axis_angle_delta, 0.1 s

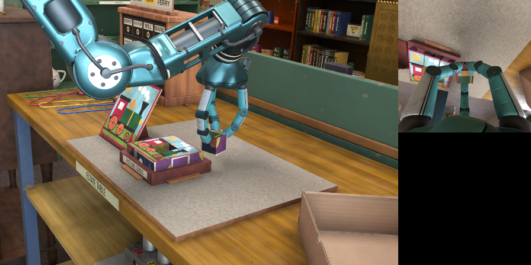R 495 143 105, 1 0 -100, 21 -98 1, 32, tips 0 -14 152, 12 7 153, -39 22 153. Base. Camera 241 -718 406, 23 92 -33, 97 -22 4

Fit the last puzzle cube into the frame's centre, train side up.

position: -4.0 2.5 1.3; rotation: 0.04 0.02 -1.00 10.0; gripper: 1.7; thumb: 0.0 0.2 0.0; index: -0.1 -0.1 -0.1; middle: 0.6 -0.3 -0.1
base: 0.0 0.0 0.0
